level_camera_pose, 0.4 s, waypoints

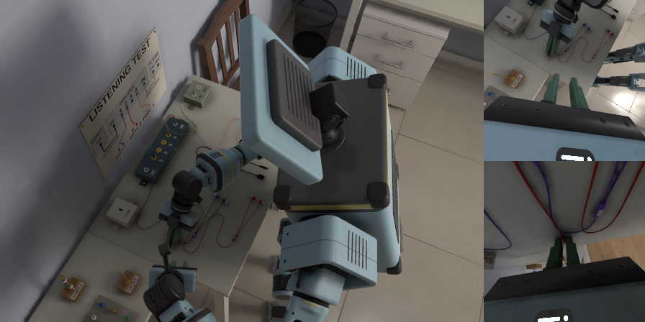R -188 1384 519, -26 77 -58, 91 0 -41, 9. L -137 1197 381, 4 81 58, 100 0 -7, 22. Base. Camera 1400, 2 86 51, 100 -2 0
R453846380474577442591500459009 L466799345504581558600500493022 B500500500

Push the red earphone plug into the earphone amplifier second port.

R453845380474578443591500459000
